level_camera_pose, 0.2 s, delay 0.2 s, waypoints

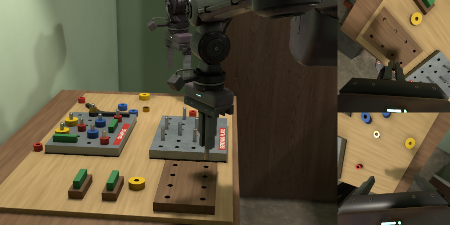R 31 404 1582, 0 100 0, -40 0 92, 110. L 82 414 1006, 0 100 0, -54 0 84, 8. Base. Camera 523, 0 33 94, 100 0 0
R508601646500600500460500592110 L521603501500600500446500584008 B500500500

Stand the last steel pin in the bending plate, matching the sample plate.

R508601646500600500459500591110 L524605524500600500446500584000 B500499500
